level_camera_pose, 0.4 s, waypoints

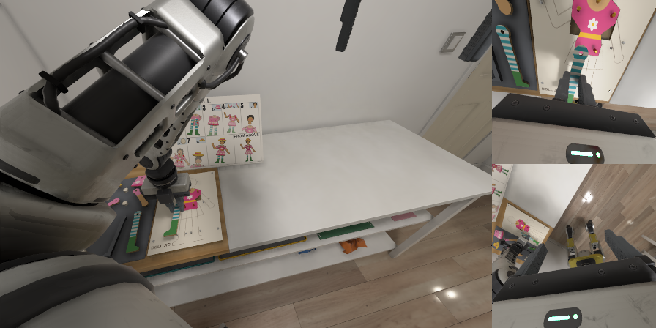R 174 25 235, 0 100 0, 87 0 -49, 110. L -211 450 317, -1 100 0, 99 1 13, 17. Base. Head 29 41. Camera 1310, 0 65 76, 100 0 0
R543506309500600500587500451110 L447612329499600500599501513017 B500500500 E500500

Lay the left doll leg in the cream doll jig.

L449620329500600500599500516009
